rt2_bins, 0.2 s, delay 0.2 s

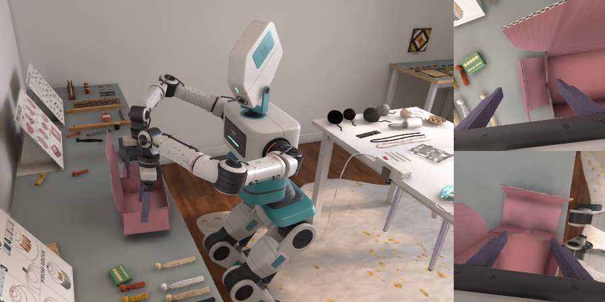R 482 -140 88, 1 1 -100, -99 11 -1, 95. L 533 138 117, 15 4 -99, -14 -99 -6, 120. Base. Camera 717 1238 907, -36 -81 -46, -92 38 4

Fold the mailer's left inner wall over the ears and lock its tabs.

0 128 128 128 128 128 128 65 128 127 127 128 128 128 16 128 128 128
